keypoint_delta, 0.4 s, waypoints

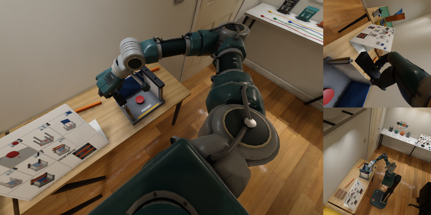R -221 400 290, -31 88 36, -75 0 -66, 29, tips 16 22 124, 24 66 126, 7 66 125, -10 43 56, -22 41 51. Base. Head -37 62. Camera 661, 0 89 46, 100 0 0

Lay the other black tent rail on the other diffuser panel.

R502520500489500491511500510t501518496i498490497m499494498r499500500l501500501 B500500500
